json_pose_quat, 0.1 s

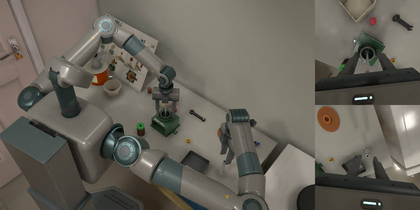R 375 -514 140, 0 0 -100, -71 -71 -1, 41. L 494 -144 98, 0 0 -100, 41 -91 0, 67. Base. Camera -386 -627 1217, 59 36 -72, 51 -86 0
{"right": {"position": [0.375, -0.514, 0.140], "rotation": [0.003, -0.924, 0.383, -0.001], "gripper": 0.041}, "left": {"position": [0.494, -0.144, 0.098], "rotation": [0.001, 0.977, 0.211, 0.000], "gripper": 0.067}, "base": [0.000, 0.000, 0.000]}

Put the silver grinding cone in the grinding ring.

{"right": {"position": [0.375, -0.513, 0.133], "rotation": [0.000, -0.922, 0.387, 0.002]}, "left": {"rotation": [0.002, 0.977, 0.211, 0.001]}}
